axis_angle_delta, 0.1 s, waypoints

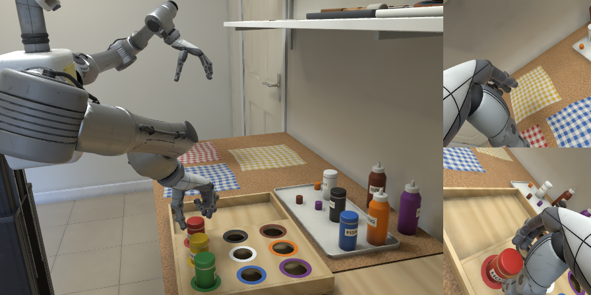R 389 -288 111, 3 2 -100, 89 45 3, 58, tips 13 13 134, 25 87 135, 7 88 135, -11 44 71. L 513 291 373, 0 0 -100, -100 0 0, 104, tips 9 10 133, 25 -112 135, 7 -113 135, -11 -113 131. Base. Camera 256 -1116 568, 23 92 -32, 97 -26 -4

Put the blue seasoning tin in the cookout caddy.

right position: 0.9 -0.3 2.4; rotation: 0.32 -0.70 -0.64 1.0; gripper: 5.8; thumb: 0.0 0.0 0.0; index: 0.0 0.0 0.0; middle: 0.0 0.1 0.0; ring: 0.0 0.0 0.0
left position: 0.0 0.1 0.0; rotation: -0.45 -0.89 -0.05 0.1
base: 0.0 0.0 0.0
